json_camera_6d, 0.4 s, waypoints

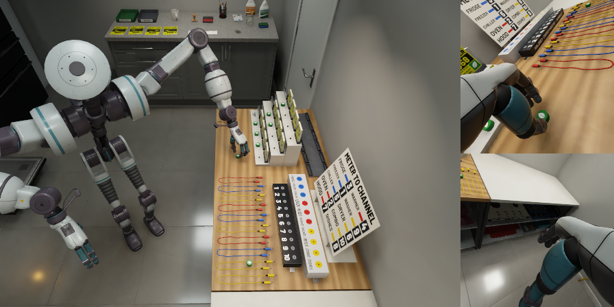R -571 375 1137, -2 68 73, 64 57 -52, 119, tips 21 -14 152, 30 130 154, 6 130 155. L 49 -7 1784, -3 75 66, -73 -47 50, 37, tips 21 -29 153, 30 -86 154, 6 -87 154. Base. Camera 2194, 1 -68 -73
{"right": {"position": [-0.571, 0.375, 1.137], "rotation": [0.771, -0.457, 0.444, 0.637, 0.570, -0.519], "gripper": 0.119, "thumb": [0.021, -0.014, 0.152], "index": [0.030, 0.130, 0.154], "middle": [0.006, 0.130, 0.155]}, "left": {"position": [0.049, -0.007, 1.784], "rotation": [-0.682, 0.470, -0.560, -0.730, -0.468, 0.498], "gripper": 0.037, "thumb": [0.021, -0.029, 0.153], "index": [0.030, -0.086, 0.154], "middle": [0.006, -0.087, 0.154]}, "base": [0.000, 0.000, 0.000]}

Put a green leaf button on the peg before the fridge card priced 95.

{"right": {"position": [-0.570, 0.376, 1.137], "rotation": [0.771, -0.459, 0.442, 0.637, 0.570, -0.518], "gripper": 0.119, "thumb": [0.021, -0.014, 0.152], "index": [0.030, 0.130, 0.154], "middle": [0.006, 0.130, 0.155]}, "left": {"position": [0.049, -0.006, 1.784], "rotation": [-0.698, 0.515, -0.497, -0.716, -0.487, 0.500], "gripper": 0.037, "thumb": [0.021, -0.029, 0.154], "index": [0.030, -0.086, 0.154], "middle": [0.006, -0.087, 0.154]}, "base": [0.000, 0.000, 0.000]}
